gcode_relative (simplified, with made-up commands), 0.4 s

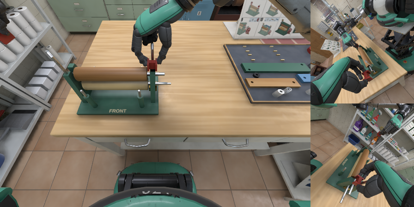R 444 9 167, 0 1 -100, 1 100 1, 22, tips 15 28 124, 24 65 125, 6 65 125, -10 43 56, -22 41 51. L 445 344 253, 0 1 -100, 4 100 1, 12, tips 16 -32 124, 23 -68 126, 5 -51 120, -10 -43 56, -22 -42 51. Base. Head 0 46. Camera 179 0 380, 50 0 -86, 0 -100 0

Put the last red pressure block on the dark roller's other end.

T1 G91 G1 X0.4 Y-1.2 Z-9.1 A-0.5 B1.0 C-0.5 S7.1
T2 G91 G1 X0.0 Y0.0 Z0.0 A0.0 B0.0 C0.0 S0.0
